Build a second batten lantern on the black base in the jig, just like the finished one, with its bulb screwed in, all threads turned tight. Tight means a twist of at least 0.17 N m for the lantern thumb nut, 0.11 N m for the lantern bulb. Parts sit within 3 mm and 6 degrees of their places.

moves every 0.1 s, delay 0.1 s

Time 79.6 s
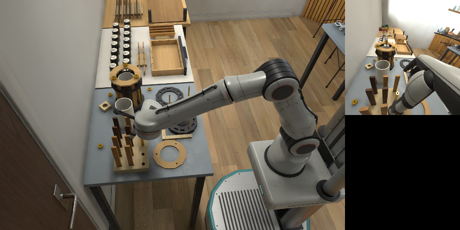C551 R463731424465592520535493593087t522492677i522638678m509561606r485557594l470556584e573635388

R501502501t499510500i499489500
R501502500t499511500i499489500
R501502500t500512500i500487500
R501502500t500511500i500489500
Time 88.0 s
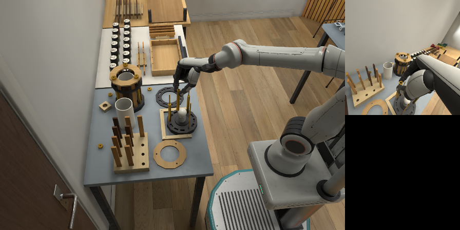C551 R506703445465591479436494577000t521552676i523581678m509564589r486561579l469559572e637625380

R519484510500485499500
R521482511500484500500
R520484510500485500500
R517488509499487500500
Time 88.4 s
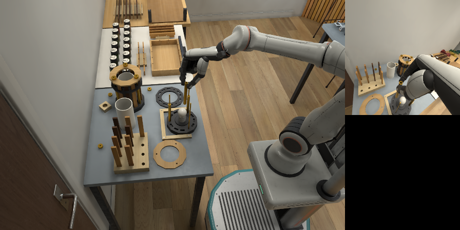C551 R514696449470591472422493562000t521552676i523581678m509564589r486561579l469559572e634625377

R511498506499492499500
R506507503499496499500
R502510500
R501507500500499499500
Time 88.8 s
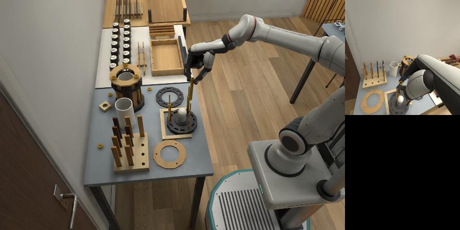C551 R520694452474591468415493551000t521552676i523581678m509564589r486561579l469559572e630624379

hold
R500501500
hold
hold
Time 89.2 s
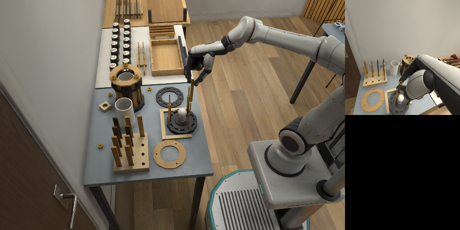C551 R520696452475591468414494551000t521552676i523581678m509564589r486561579l469559572e630624379

hold
hold
hold
hold
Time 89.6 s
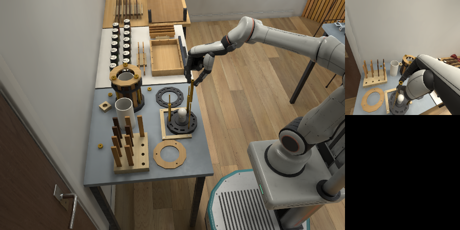C551 R520696452475591468414494551000t521552676i523581678m509564589r486561579l469559572e630624379

hold
hold
Rt503512497
hold
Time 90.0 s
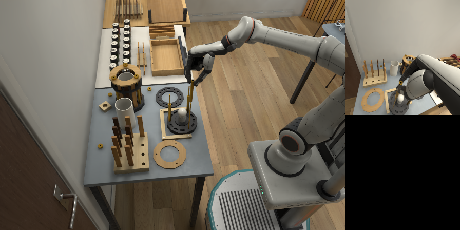C551 R520696452475591468414494551000t521552676i523581678m509564589r486561579l469559572e630624379

R500500499
hold
hold
R501502500
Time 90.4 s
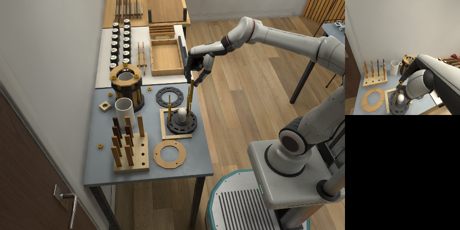C551 R520696452475591468414494551000t523552677i523581678m509564589r486561579l469559572e630624379

R501504499
R501504499
R501502500
R501502500
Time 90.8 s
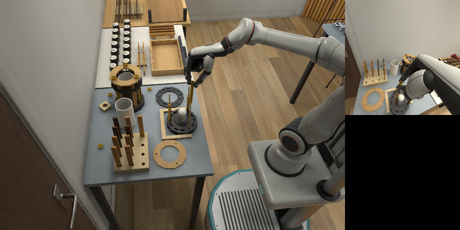C551 R520698452475591468414494551000t523552677i523581678m509564589r486561579l469559572e630624379

R500504500
R500504500
R500504500
hold
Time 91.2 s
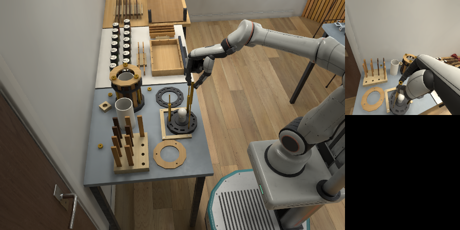C551 R520699452475591468414494551000t523552677i523581678m509564589r486561579l469559572e630624379

hold
hold
R499523500
R498546500499500499500
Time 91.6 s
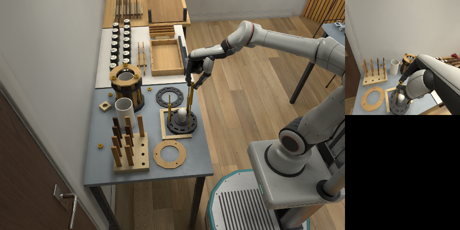C551 R520700452475591468414494551000t523552677i523581678m509564589r486561579l469559572e630624380

R498557500t501513496
R499556500
R501555500
R501553500501501500500
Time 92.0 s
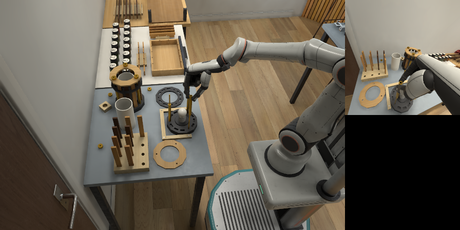C551 R519722452476591467414496550000t522552677i523581678m509564589r486561579l469559572e624623387

R500546499
R500536499
R501526499
R501518500
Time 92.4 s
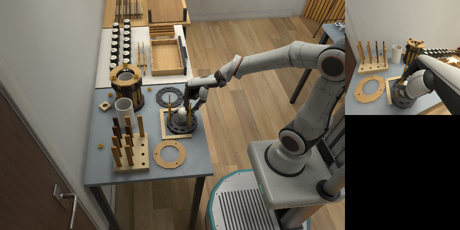C551 R520742452477591467414496550000t522552677i523581678m509564589r486561579l469559572e616622396

R500510500
R500507500t501510497i501491497
Rt500503499i500497499
Rt500499500i500501500
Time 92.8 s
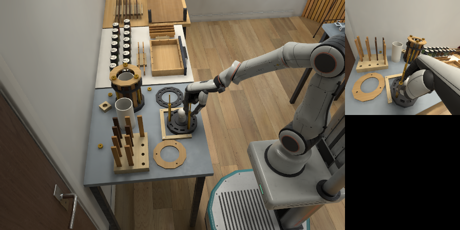C551 R520748452477592467414496551000t522552677i523581678m509564589r486561579l469559572e613623400

Rt500499500
R500500499t500498500i500502500
Rt500498500i500502500
Rt500496500i499504500
Rm500500501r500500501l500500501
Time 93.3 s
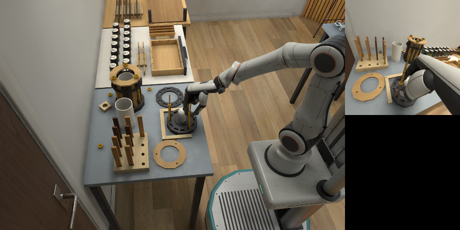C551 R520748452477592468414496551004t522549677i523583678m509564589r486561579l469559572e614623400

Rm500500503r500500504l500499502
Rm500498510r500497508l501497507
Ri500501500m500499506r500495507l502496507
Rm499499510r500497508l501498507
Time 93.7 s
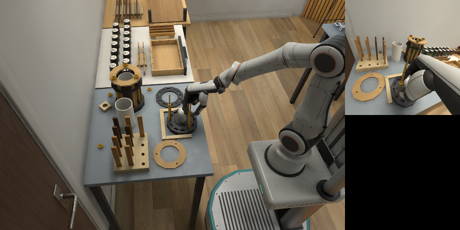C551 R520748452476592468414496551007t522546677i522587678m510563595r486559585l469557576e614623400

Rm499501505r500499507l501499505
Rm499501505r500501505l500501504
Rm500500503r500500503l500500503
R500497500l500500502
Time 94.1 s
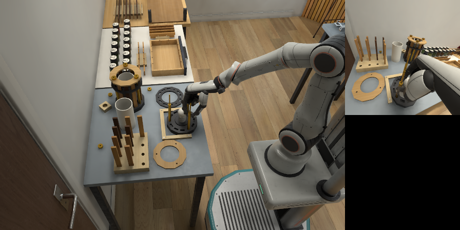C551 R520748452476592468414496551008t522546677i522587678m509563602r486558593l470556583e614623400

R500483500m500499502
R501467500m500499502
R501460500
R500459499
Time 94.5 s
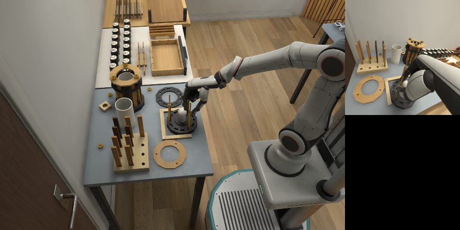C551 R520739452476592468414495551007t522546677i522587678m509562605r486557594l470555585e617622395

R500459499
R500462499
R500476500
hold
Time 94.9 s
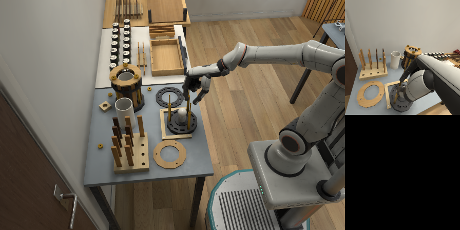C551 R520723452476592468414495551007t522546677i522587678m509561605r486557594l470555585e624623387

hold
hold
hold
Rt500493502i499509502
Rt499475504i498529504
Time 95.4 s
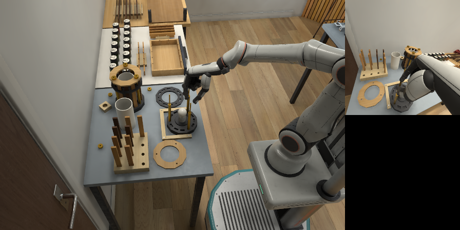C551 R520722452476592468414496551007t522546677i522587678m509561605r486557594l470555585e624623386

Rt499456502i498546501
Rt500450497i500546497
Rt501462495i501533494
hold
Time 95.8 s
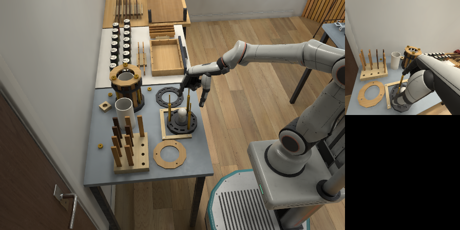C551 R520722452476592468414496551070t521505680i520632680m509562605r486557594l470555585e624623386

Rt500492498
hold
hold
R497494513502499498500t500502501i500498501
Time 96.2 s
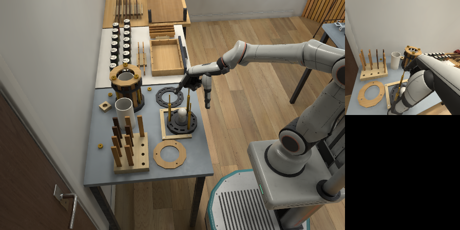C551 R520722452476592468414496551097t521484675i521645677m509562605r486557594l470555585e624623386

R495489526505498497500t500508501i500492500
R493490535507498496500t500512501i500489500
R493496536507499496500t500514501i500489500
R492502536507499496500i500489500
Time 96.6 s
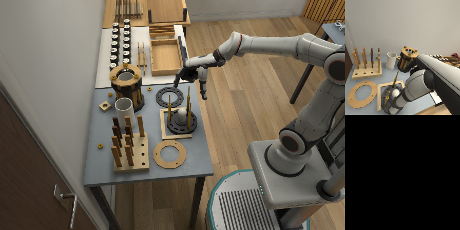C551 R517719464481595474413496548084t521493676i522634678m509562605r486557594l470555585e620622391

R493506537508498496500t500504499i500487500
R493510537508498496500t500502498i500488500
R493514536508499497500t500507499i500488500
R493520533508499497500t500511500i500488493
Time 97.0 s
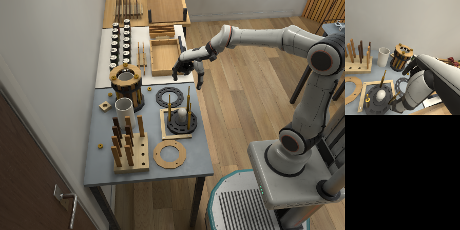C551 R514723480488598483411497545068t521502677i522620678m509562605r486557594l470555585e612623402

R494524531508499497500t500511500i500488487
R495526528507499497500t500512500i502488480
R495528526507499498500t500510498i500496491
R495531524506499498500t500510494i501497492
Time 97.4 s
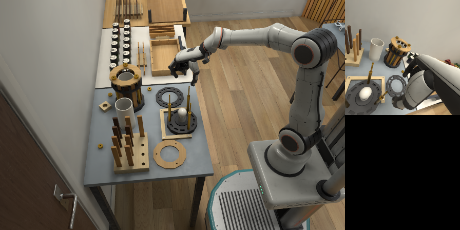C551 R511734494494599492410497543045t521516677i523602661m509562605r486557594l470555585e604626413

R496533522506499498500t500510487
R497535517505500499500t502511480i501498496
R498537514504500499500t501509490i500498498
R499539509503500499500t500502504i501496498m500500498r500500498l501500498
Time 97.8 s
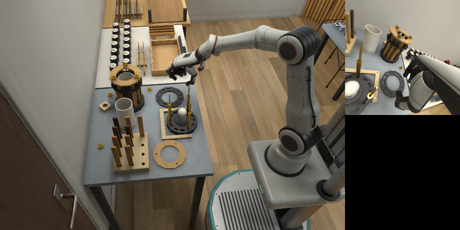C551 R510749503497600498409498541029t523531660i523601657m509562605r486557594l470555585e597631423

R499540504503500500500t499498503i500501500m500500501r499500500l501500500
R500540501t500500496i500500501m500500501
R500537500t500503494i500498500m500500499r500500499l500500499
R500534499t501500494i500501500m500501500r500500501l500500501
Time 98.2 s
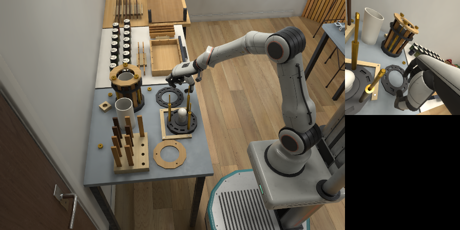C551 R509767506498600501409498541028t523531660i523600656m509562606r485557594l470555584e591636431

R500530499t501500497
R501524499m500500501r500500501l500500501
R501518499t500500498
R501508499
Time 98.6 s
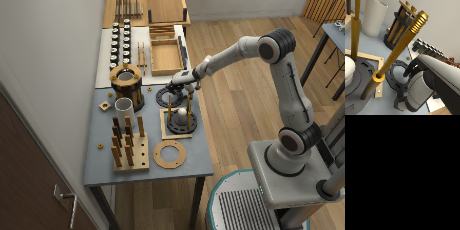C551 R509779506498600501409498541028t524532656i523601656m509562605r486557594l470555585e587641437

hold
hold
hold
hold
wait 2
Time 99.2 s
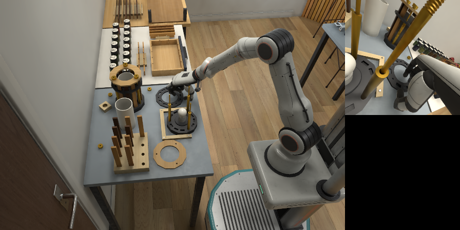C551 R510781506498600501409497541028t523532655i523601656m509562605r486557594l469555585e586642438

R501499498
hold
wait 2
R501507499
R501514499
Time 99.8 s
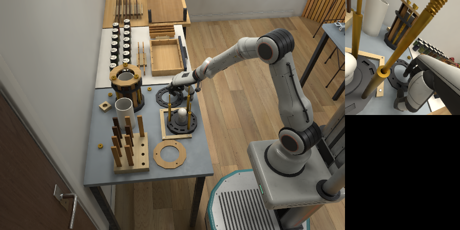C551 R510781506498600501409497541028t523532655i523601656m509562605r486557594l469555585e586642438

R501516499
R501511500
R501507499
R500504499
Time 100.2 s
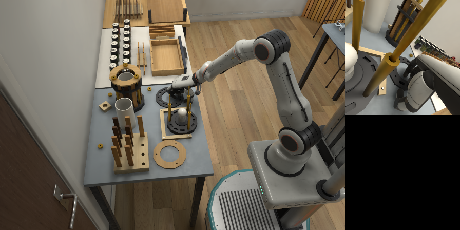C551 R510787506498600501409498541028t523532655i523601656m509562605r486557594l469555585e584645440

hold
R500502499
Rt501507501i500495501
hold
hold
